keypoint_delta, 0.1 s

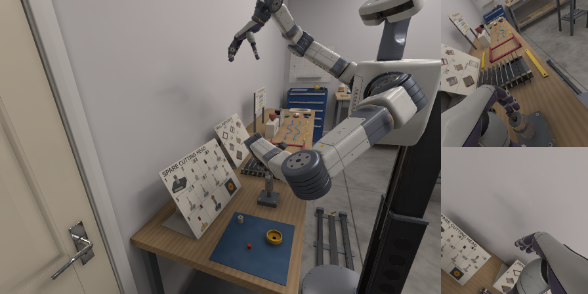R 100 -18 971, 0 100 0, -93 0 37, 96, tips 15 -12 123, 21 106 124, 4 106 125, -13 107 122, -28 104 102. L 200 488 854, 17 98 -6, -31 0 -95, 61, tips 16 1 124, 24 -75 125, 6 -75 125, -10 -40 66, -21 -39 59. Camera 630, -2 37 93, 100 5 0

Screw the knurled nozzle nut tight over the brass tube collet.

R501500505500500500500500500 L501500504505500517493500481t500481500i500500500m499501501r500500500l500500500
